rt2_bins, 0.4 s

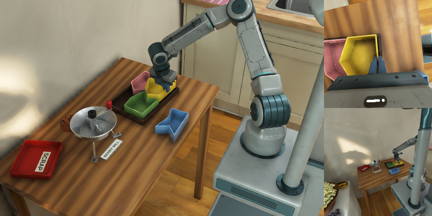R 530 -129 66, -3 -28 -96, -99 12 0, 4. Base. Camera -60 1025 1051, 36 -67 -65, -88 -47 0

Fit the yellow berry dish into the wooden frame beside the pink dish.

0 127 128 116 128 128 128 255 128 128 128
